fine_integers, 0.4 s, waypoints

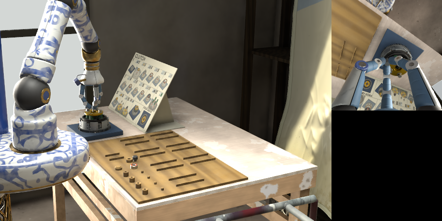R 271 405 137, 0 0 -100, -28 96 0, 8, tips 0 -11 146, 12 6 146, -10 6 146. Base. Camera 144 -1590 708, 20 94 -29, 98 -21 1
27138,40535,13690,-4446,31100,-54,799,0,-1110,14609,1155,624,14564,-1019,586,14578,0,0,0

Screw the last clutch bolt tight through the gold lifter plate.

26545,44212,12364,-6185,30810,116,0,0,-531,14327,528,160,14190,-337,258,14203,-9,-2,0
